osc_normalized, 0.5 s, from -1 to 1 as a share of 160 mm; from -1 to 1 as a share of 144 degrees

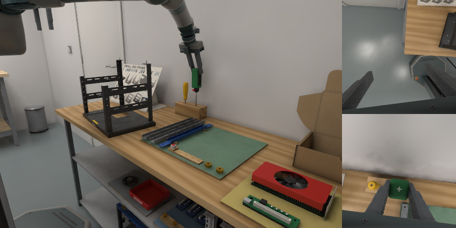R 799 -492 1066, 38 -8 -92, -21 -98 0, 42. L 472 399 1307, 0 0 -100, 0 -100 0, 128. Base. Camera -289 -1052 1219, 79 53 -31, 56 -83 0

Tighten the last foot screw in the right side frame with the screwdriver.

[-0.385, 0.398, 0.191, 0.000, 0.000, 0.000, 0.51, 0.001, 0.000, 0.000, 0.000, 0.000, 0.000, -1.00, 0.000, 0.000, 0.000]
